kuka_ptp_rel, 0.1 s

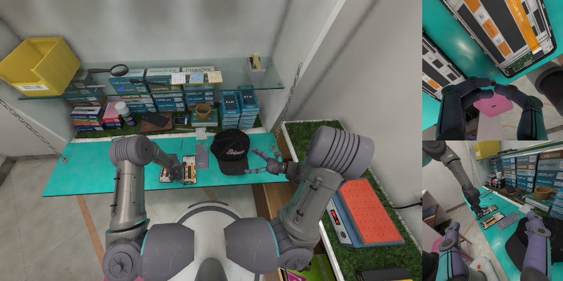R joints 147 11 -35 138 81 -87 -74, 265 -163 1012, 43 87 -26, 87 -47 -15, 83, tips 0 -50 96, 8 49 97, -8 49 97. L joints 112 5 15 108 122 20 -72, 281 142 772, -9 2 -100, -65 -75 4, 2, tips 0 7 84, 8 -8 85, -8 -3 84. Torso joints 304. Camera 48 -4 1528, 52 -3 -86, -6 -100 0

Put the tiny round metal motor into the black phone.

L: PTP_REL {A1 0.04, A2 1.94, A3 -1.09, A4 -0.13, A5 0.99, A6 -0.34, A7 0.39}
L: GRIP(0.4)
